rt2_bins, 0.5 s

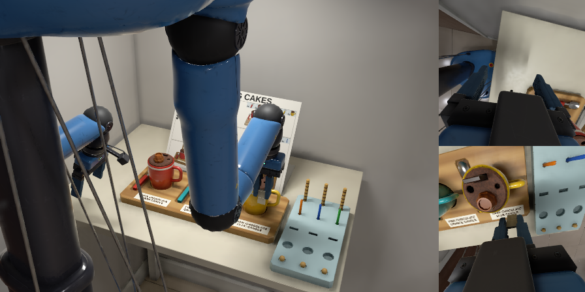R 441 -150 131, 0 -1 -100, 21 -98 1, 21. L 216 294 102, -7 27 -96, 97 24 0, 94. Base. Camera -432 -582 843, 72 47 -51, 56 -83 3

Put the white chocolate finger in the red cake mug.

0 111 220 149 128 128 128 206 128 128 128 128 128 128 1 128 128 128
